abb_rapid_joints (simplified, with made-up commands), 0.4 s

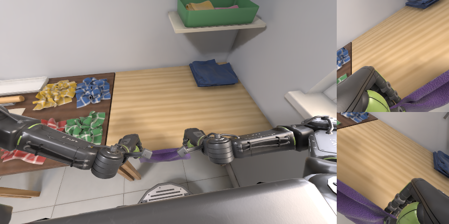R joints 50 54 -95 142 9 -78 96, 302 -118 873, -3 18 -98, 100 6 -2, 2, tips 15 29 124, 21 46 124, 3 47 125, -13 47 121, -27 49 110. L joints 82 36 -127 139 15 -77 123, 308 83 873, -5 -17 -98, -100 6 4, 5, tips 20 -23 124, 21 -43 123, 3 -43 123, -12 -47 122, -27 -48 109. Torso joints 471. Base. Head -8 54. Camera 95 -11 1430, 58 -8 -81, -14 -99 0
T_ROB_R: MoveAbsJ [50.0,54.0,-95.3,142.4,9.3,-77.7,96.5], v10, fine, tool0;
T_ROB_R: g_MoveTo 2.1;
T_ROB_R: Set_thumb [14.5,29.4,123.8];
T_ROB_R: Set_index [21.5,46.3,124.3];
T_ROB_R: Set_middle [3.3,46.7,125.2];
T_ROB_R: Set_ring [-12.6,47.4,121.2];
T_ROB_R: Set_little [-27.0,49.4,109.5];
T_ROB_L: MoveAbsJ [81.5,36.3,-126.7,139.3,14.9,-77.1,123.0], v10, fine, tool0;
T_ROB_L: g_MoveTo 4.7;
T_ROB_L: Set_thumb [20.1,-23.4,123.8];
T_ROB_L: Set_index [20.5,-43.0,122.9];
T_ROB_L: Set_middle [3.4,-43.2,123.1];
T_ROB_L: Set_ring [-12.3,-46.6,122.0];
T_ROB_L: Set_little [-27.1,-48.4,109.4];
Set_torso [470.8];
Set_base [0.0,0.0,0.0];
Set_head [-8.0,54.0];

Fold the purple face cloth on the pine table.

T_ROB_R: MoveAbsJ [46.1,53.1,-97.4,138.2,4.1,-74.6,97.4], v100, fine, tool0;
T_ROB_R: g_MoveTo 0.0;
T_ROB_R: Set_thumb [18.1,57.4,113.7];
T_ROB_R: Set_index [18.8,30.7,116.8];
T_ROB_R: Set_middle [4.5,38.8,120.4];
T_ROB_R: Set_ring [-12.6,47.3,121.1];
T_ROB_R: Set_little [-27.1,50.1,109.5];
T_ROB_L: MoveAbsJ [74.1,36.9,-125.6,135.5,9.8,-76.2,120.8], v100, fine, tool0;
T_ROB_L: g_MoveTo 0.0;
T_ROB_L: Set_thumb [18.1,-49.0,115.7];
T_ROB_L: Set_index [19.0,-30.8,117.1];
T_ROB_L: Set_middle [4.4,-38.8,120.6];
T_ROB_L: Set_little [-27.0,-48.4,109.4];
